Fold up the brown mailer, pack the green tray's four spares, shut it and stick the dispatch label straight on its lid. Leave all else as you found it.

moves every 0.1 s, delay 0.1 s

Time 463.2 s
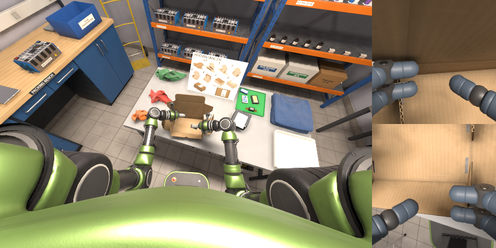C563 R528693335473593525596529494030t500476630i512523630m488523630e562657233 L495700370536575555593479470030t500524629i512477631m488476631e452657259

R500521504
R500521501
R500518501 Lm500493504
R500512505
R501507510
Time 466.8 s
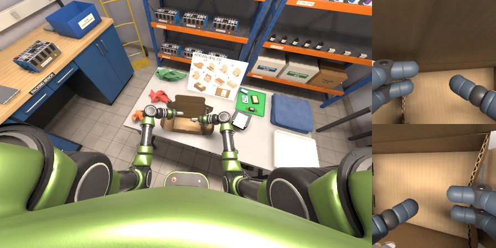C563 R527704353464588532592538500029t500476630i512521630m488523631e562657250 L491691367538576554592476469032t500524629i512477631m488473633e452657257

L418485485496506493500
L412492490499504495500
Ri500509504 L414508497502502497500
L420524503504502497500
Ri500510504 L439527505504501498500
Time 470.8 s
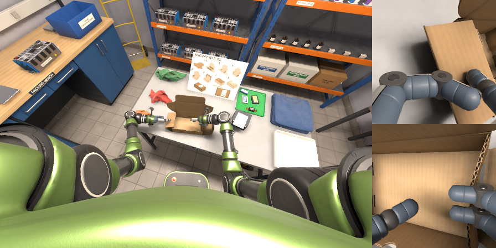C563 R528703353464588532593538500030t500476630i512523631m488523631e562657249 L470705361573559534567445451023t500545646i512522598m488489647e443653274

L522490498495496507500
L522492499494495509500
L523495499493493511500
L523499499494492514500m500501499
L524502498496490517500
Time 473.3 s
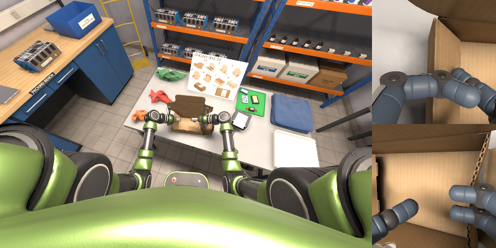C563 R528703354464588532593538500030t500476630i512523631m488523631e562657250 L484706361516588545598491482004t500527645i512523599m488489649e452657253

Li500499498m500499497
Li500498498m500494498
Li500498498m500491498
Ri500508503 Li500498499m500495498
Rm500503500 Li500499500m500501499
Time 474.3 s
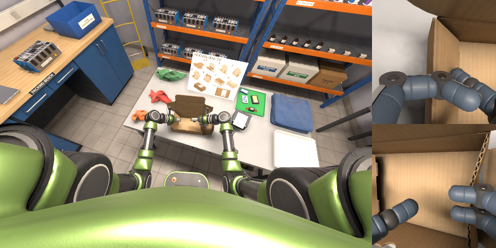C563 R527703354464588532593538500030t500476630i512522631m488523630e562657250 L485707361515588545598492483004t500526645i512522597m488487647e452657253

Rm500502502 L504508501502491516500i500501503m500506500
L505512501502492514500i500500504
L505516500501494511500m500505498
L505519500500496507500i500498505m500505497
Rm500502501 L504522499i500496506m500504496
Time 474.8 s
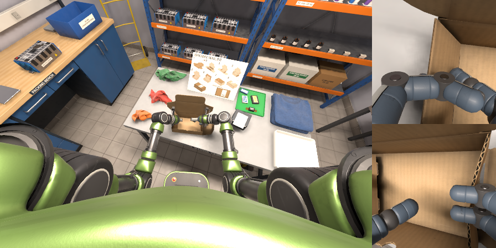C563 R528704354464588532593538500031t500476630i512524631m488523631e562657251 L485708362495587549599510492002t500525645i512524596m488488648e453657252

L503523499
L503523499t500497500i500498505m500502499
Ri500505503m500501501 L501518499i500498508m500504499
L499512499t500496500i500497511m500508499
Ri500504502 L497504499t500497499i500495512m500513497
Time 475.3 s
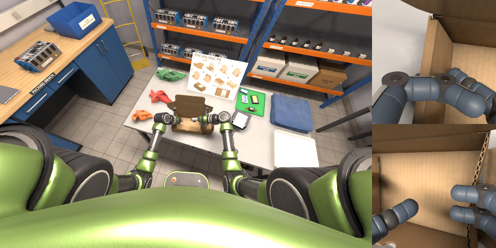C563 R527703354464587532593538500030t500476630i512524631m488522630e562657251 L486709362492587549599513494002t500523645i512523593m488484647e452657253

L497498499i500494513m500515496
L497497500i500492515m500517495
Rm500503502 Li500498502m500506497
Rm500504502 L498499500m500509495
Li500498498
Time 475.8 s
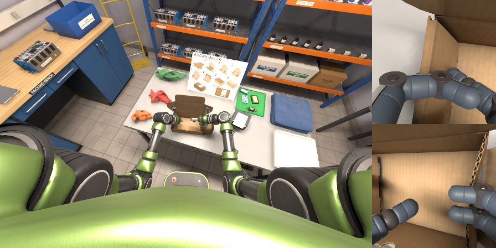C563 R527703354464588532593538500029t500476630i512522630m488522630e562657250 L485708361492587548599513493001t500522644i512522598m488485649e452657252

Lm500511495
Li500497502m500513493
Li500497505m500514493
Lt500500501i500500504m500502500
Ri500507504 Lt500484499i500500506m500503500
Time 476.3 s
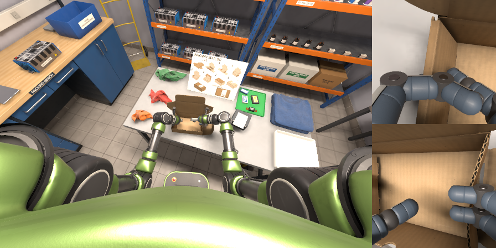C563 R527704354464588532593538500030t500476630i512522630m488523631e562657250 L485708361492588548599512494000t500522644i512522594m488488646e453657252

Li500500508m500504500
Rm500504501 Li500499509m500507499
Li500497509m500509498
Li500496506m500511496
Rm500503501 Li500494503m500513494
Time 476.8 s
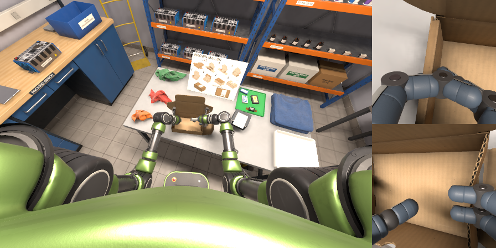C563 R527703354464588532593538500030t500476630i512522631m488524631e562657250 L485708361492587548599512493000t500510645i512524600m488486649e452657252

Li500493501
Ri500508504
hold
hold
Rm500502502 L500506500
L501511500
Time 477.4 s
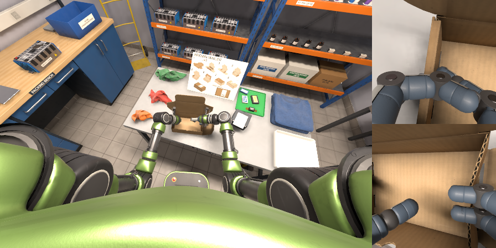C563 R527703354464588532593538500030t500476630i512522631m488524631e562657250 L485708361492587548599513493000t500509645i512520596m488487648e452657252

Rm500501501 L502514500
Ri500508503 L501517499i500503504m500502499
L501519499i500505503m500504498
L500521499499500500500i500505501m500506497
Ri500507502 L500521499i500504503m500509496
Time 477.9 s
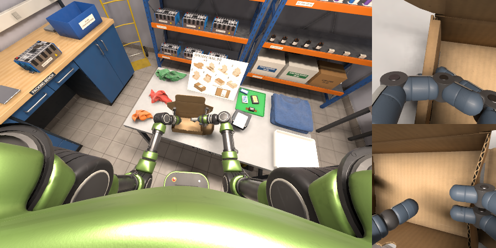C563 R527703354464587532593538500030t500476630i512524632m488523631e562657251 L486709362492587549599512494000t500508644i512523593m488486647e453657253

L500520499i500501506m500512496
Ri500506502 Li500498510m500514496
hold
Ri500505502
hold
Ri500504502
hold
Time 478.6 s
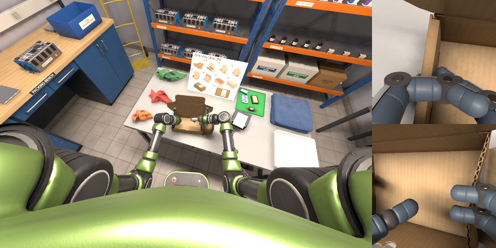C563 R527703355464587532592538500030t500476630i512524631m488523631e562657251 L486709362492587549599513494000t500509644i512525592m488486647e453657253

hold
Lt500516500i500494509m500488500
Ri500503501 Lt500513499i500492512m500490499
Lt500513498i500492513m500491498
Lt500517500i500493515m500492500
Lt500512501i500492515m500497501
Ri500503502 Lt500507502m500499502
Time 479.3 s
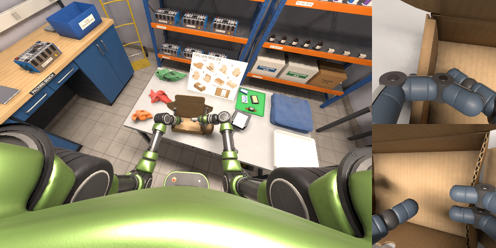C563 R527704355464587532592538500030t500476630i512523631m488522630e562657251 L486709362492587549599513494008t500525643i512521594m488476646e452657253

Rm500504501 Lt500501501i500494513m500502501
Li500495511
Li500497510
Rm500504502 Li500498509
Li500499508
Li500500508
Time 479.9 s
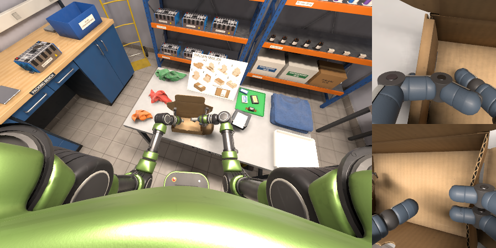C563 R527704355464587532592538500030t500476630i512523631m488522630e562657251 L486709362492587549599513494016t500532645i512521594m488476648e452657253

Li500500508
Rm500504502
Li500498510
L498517499i500496512
L496504499498501498500i500494514
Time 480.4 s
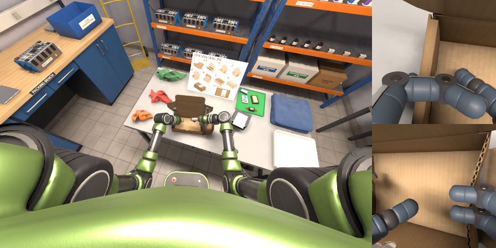C563 R527704354464587532592538500030t500476630i512523631m488523631e562657251 L486710362492587549599512494015t500532645i512523592m488476648e452657253

L493490499498502497500i500493515
L492478500498502495500i500492515
L493467500499503494500i500492515
L496462500i500496507
Ri500506503 L499464499500502496500t500501500i500503495
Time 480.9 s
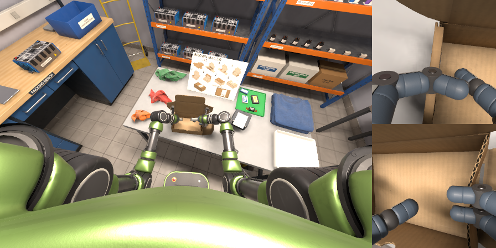C563 R527704353464588532592538500029t500476630i512521630m488523631e562657249 L484703361498588547599507491018t500532645i512516608m488476648e452657251

Ri500507503 L500474500i500505490m500499499
Lt500502501i500505490
hold
Ri500508504
hold
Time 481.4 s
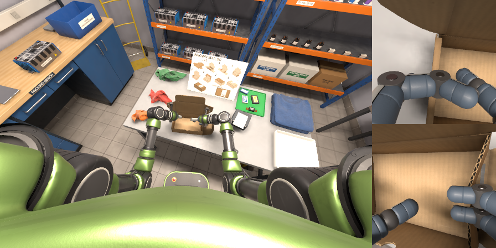C563 R527704354464588532592538500029t500476630i512521630m488524631e562657250 L484695361500588547599505490018t500534646i512521599m488476647e452657252

L500500499
Ri500509504m500502502
Rm500502501
hold
Rm500501501 L500500499
Ri500510504
hold
Rm500501500
hold
Ri500510504
hold
R500501499i500511504 L510499492497500501500
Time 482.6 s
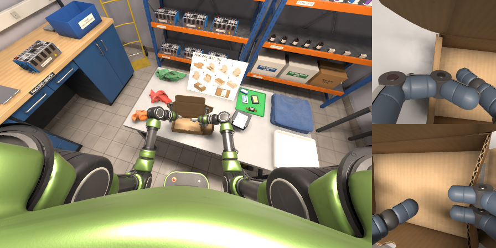C563 R527704354464588532592538500029t500476630i512522630m488523631e562657250 L484695361500588547599505490018t500534646i512521598m488475647e452657252

R500494498 L528498480492499502500
R502483496m500501500 L540506476489499503500
R506470494 L542523483
R515463492502500501500i500498499m500499500 L534542494
R529463490506500500500i500493497 L523558503
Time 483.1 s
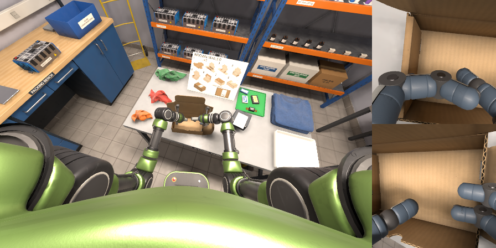C563 R528698352463587532592539500035t500476630i512532634m488524631e562657248 L495698354497592539599507490018t500534646i512521598m488475647e453657252

R547467491514500499500i500492497 L513557506
R567472493522500498500i500494498 L506545505
R581478494526500497500 L502529502
R586487493525500496500
R584502488520500496500 Lt500501500
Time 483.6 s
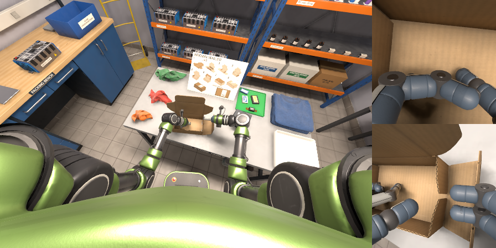C563 R550687350465579550593536508030t500476630i512524631m488523631e562657241 L500715357498592538599507490018t500533645i512521598m488475646e454657256

R580522483512500498500 Lt500503500m500502501
R565529482506500500500 Lt500504501m500503502
R542524487 Lt500506501m500504502
Lt500506502m500505503
R507506497500500500500 Lt500507502
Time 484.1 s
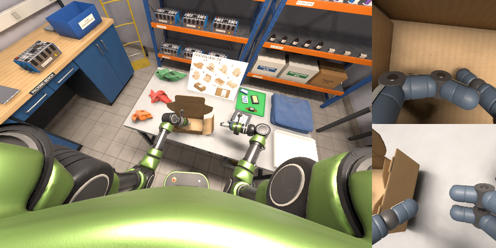C563 R575693345465571561593534514030t500476630i512523631m488523631e562657242 L499715357497592539599507490018t500533645i512521598m488475646e454657257

hold
hold
hold
Rt500497507i500492503m500492503
Ri500489500
Rt500495507i500484492m500492503
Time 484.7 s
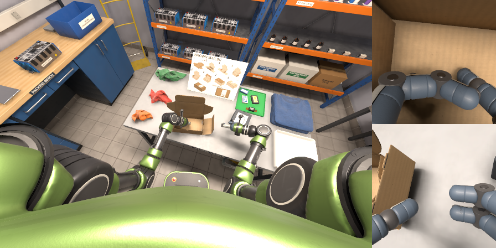C563 R576693344465571561593534514030t500475631i512522632m488522632e563657242 L499714357497592539599507490018t500535646i512521598m488477647e455657257

Rt500492507i500484491m500491503
Rt500491506i500485490m500491502
Rt500490505i500487489m500491502
Rt500489505i500488489m500491502
Rt500491504i500489488
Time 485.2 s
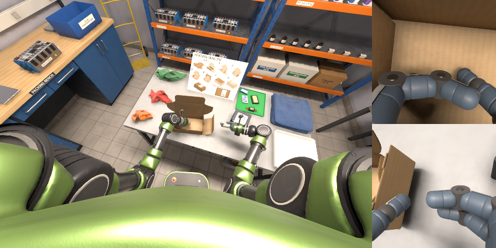C563 R576693344465571561593534514023t500464642i512500621m488509637e563657242 L499714357497592539599508490018t500534646i512521598m488477647e455657257

Rt500494502i500490488m500498503
Ri500491489m500502504
Ri500492491m500504505
Ri500492492m500504505
Ri500493493m500505504
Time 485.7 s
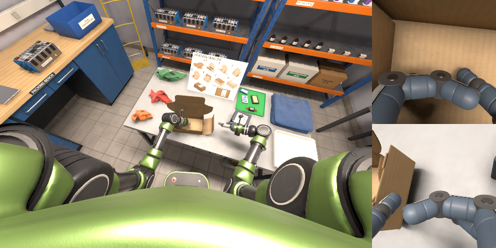C563 R576693344465571561593534514024t500455646i512485604m488506642e563657242 L499714357497592539599508490018t500534646i512521598m488477647e455657257

Rm500503503
Rm500502502
hold
R501501502
hold
hold
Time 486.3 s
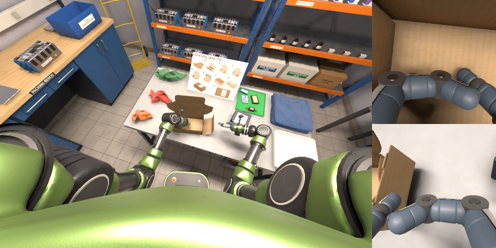C563 R576693345465571561593534514023t500455646i512478598m488511647e563657242 L499714357497592539599508490018t500534646i512521598m488477647e455657257

hold
hold
R497518501500497503500
R493533502500495506500
R485540503501494507500
R477535504501495507500
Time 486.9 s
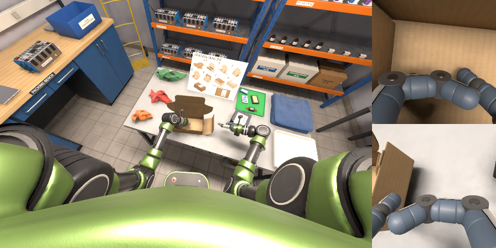C563 R576697345463570560592536516023t500455646i512478598m488511647e564657244 L499714358497592539599507490018t500535646i512521598m488477647e455657257

R469523506500494508500
R464513508499492510500
R463505510500491512500
R463502510500491512500
R465500510500492511500
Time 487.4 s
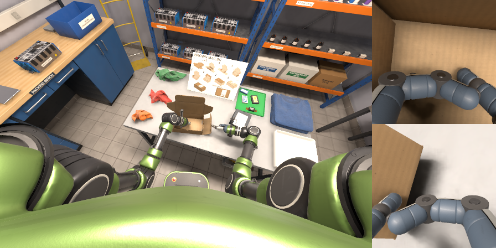C563 R564706347449565557585546524023t500455645i512478598m488511647e566657248 L499714357497592539599508490018t500534646i512521598m488477648e455657257

R466497510499493509500
R470494510497496505500t500499500
R475491510495499501500
R479490508493502497500
R480491506492504495500
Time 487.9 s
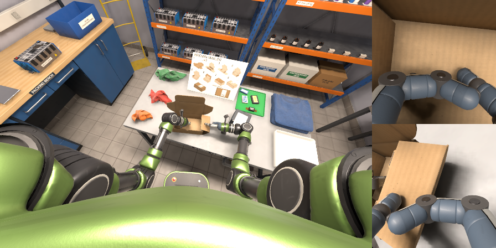C563 R552704351438560551578555529023t500454645i512478598m488511647e567656252 L499714357497592539599508490018t500534646i512521598m488477648e455657257

R479494505491506492500t500501501
R478497505491508490500m500500499
R477501505491509486500t500501500
R478504505493510483500m500499499
R482508504494512479500t500501499m500498499
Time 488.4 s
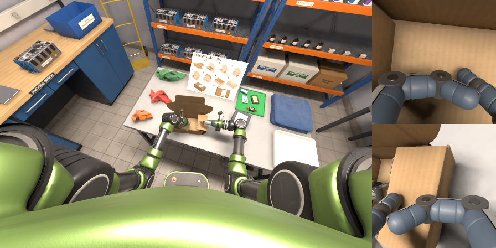C563 R544703353449572548585549517024t500454646i512478598m488512646e564657248 L499714357497592539599508490018t500534646i512521598m488477648e454657257

R487510503496515475500t500501499m500497500
R491509502497516472500t500502499m500496500
R494507502497515472500
R496504502499511480500t500501500m500496501
Rt500499501
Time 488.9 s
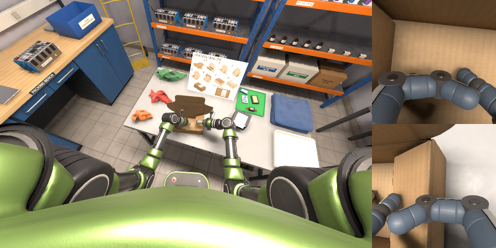C563 R539706354484586548598519498022t500456645i512478597m488511647e562657241 L499714358497592539599508490018t500534646i512521598m488477648e455657257

R499501502500503495500m500497500
hold
Rm500501498
Rm500502497
Rt500510500m500504498
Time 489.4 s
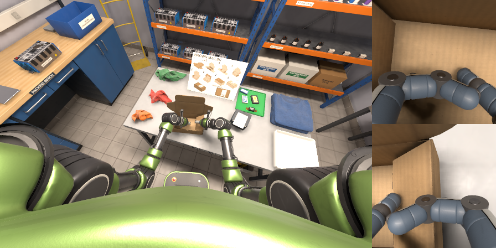C563 R539706354496588548599509492023t500454646i512478597m488511648e562657240 L499714358497592539599508490018t500534646i512521598m488477648e455657257

Rt500522500m500502497
Rm500499498
Rm500494499
Rm500490501
Rm500491501
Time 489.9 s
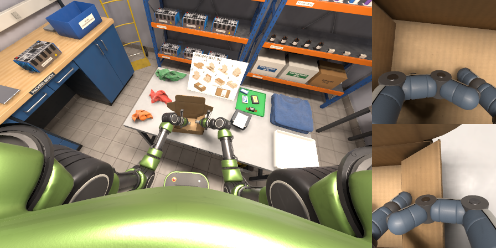C563 R539706354496588548599509492013t500467647i512478597m488516646e562657240 L500714357497592539599507490018t500535646i512521598m488477648e455657257

Rm500491501
hold
R500502501
hold
hold
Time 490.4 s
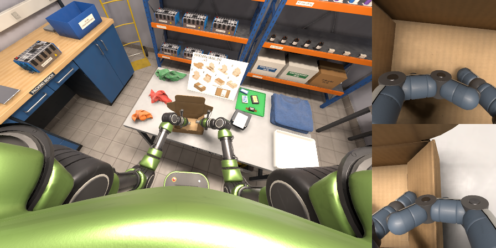C563 R539706354496588548599509492005t500473646i512478597m488512649e562657240 L499714357497592539599507490018t500535646i512521598m488477648e455657257

R499503501499503494500
R498505502498506489500
R496507502498508485500
R496510502498509485500m500501497
R496514502499507487500i500501502m500505498
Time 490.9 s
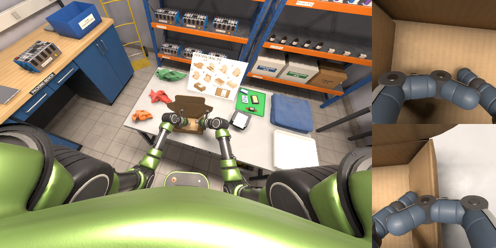C563 R539707354505588546599501487003t500474646i512478596m488511649e562657241 L499714358497592539599508490018t500535646i512521598m488477648e455657257

R496517502499505491500i500501504m500508498
R497520501499503494500i500502506m500503497
R498522500t500502500i500502509m500498498
R500522500t500504499i500503510m500495500
Rm500491501
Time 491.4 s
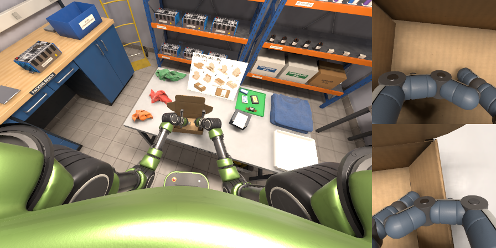C563 R538708356519587546597489481004t500476646i512478594m488517645e562657243 L499715358497592539599508490019t500535646i512521598m488477648e455657258

R502516499i500503511m500491502
R504510499t500501500i500504511
R505505499i500504511m500487498
R505501499i500505511
R505501499t500502500
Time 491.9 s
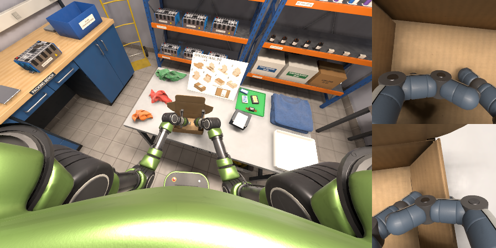C563 R538708355520587545597487481001t500479645i512477598m488517650e562657243 L500714358497592539599507490019t500536646i512521598m488477648e455657258

L501511499499500500500
hold
hold
hold
Rt500509500i500501495m500498497
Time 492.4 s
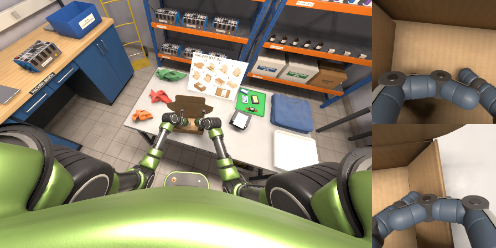C563 R538707355520587545597487481002t500477646i512478601m488515650e562657242 L500714357497592539599507490020t500536646i512521598m488477648e455657257

Rt500519497i500501493m500501497
Ri500501493m500503498
R502502500i500501495m500500497
Ri500500499m500494496
Ri500499502m500489495
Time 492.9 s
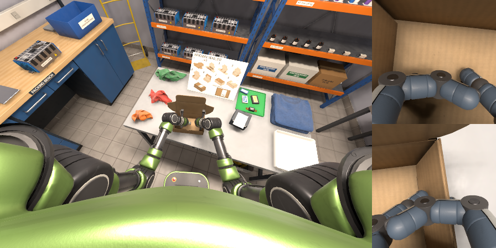C563 R538708354520587545597488481000t500487646i512479593m488519648e562657242 L500714357497592539599507490021t500538646i512521598m488480647e455657257

Ri500499504
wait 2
R501505500i500500502
R500510500i500501504
R499513500i500501505
R499517500i500502506
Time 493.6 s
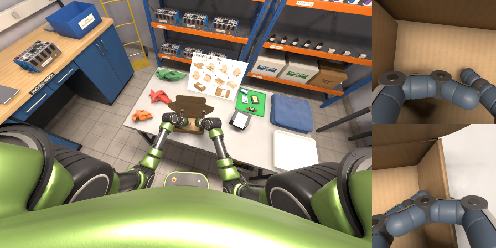C563 R538708355520587545597488481000t500487646i512478596m488519647e562657242 L500714357497592539599507490021t500538646i512521598m488480647e455657257

R500520500i500502507
R501522499i500502508
R501523499
hold
hold
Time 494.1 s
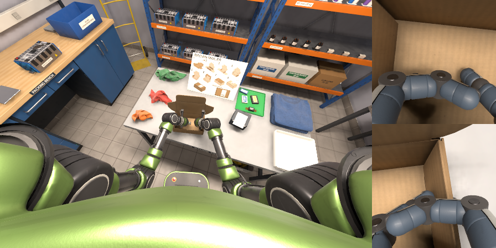C563 R538709356521586546597487480000t500493644i512477597m488520647e562657244 L500715359497592539599507490021t500538647i512521598m488480648e455657258

R502522499t500506498i500502501
Rt500509497i500503502
Rt500511497i500503504
Rt500511496i500503507
Ri500503509
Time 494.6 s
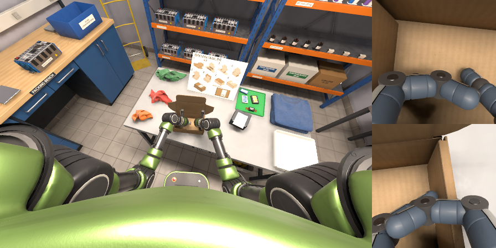C563 R538709356521586546597487480000t500497644i512478595m488522647e562657244 L500714358498592539599507490021t500539647i512521598m488480648e455657258

Ri500502509
hold
Rt500494500i500499502m500499500
Rt500486500i500498503
Rt500489498i500497504m500499500
Rt500486500
